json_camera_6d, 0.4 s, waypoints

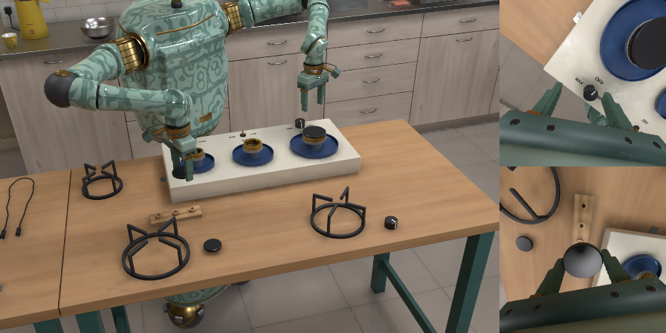R -190 13 1490, 3 85 53, -57 -42 71, 63. L 218 -217 1826, 3 85 53, -74 38 -56, 70. Base. Camera 947, -4 -85 -53
{"right": {"position": [-0.190, 0.013, 1.490], "rotation": [-0.821, 0.323, -0.472, -0.571, -0.418, 0.707], "gripper": 0.063}, "left": {"position": [0.218, -0.217, 1.826], "rotation": [0.675, 0.373, -0.637, -0.737, 0.381, -0.558], "gripper": 0.070}, "base": [0.000, 0.000, 0.000]}

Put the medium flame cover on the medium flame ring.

{"right": {"position": [-0.091, -0.051, 1.584], "rotation": [-0.821, 0.327, -0.468, -0.570, -0.425, 0.703], "gripper": 0.052}, "left": {"position": [0.218, -0.217, 1.826], "rotation": [0.675, 0.373, -0.637, -0.737, 0.380, -0.559], "gripper": 0.070}, "base": [0.000, 0.000, 0.000]}
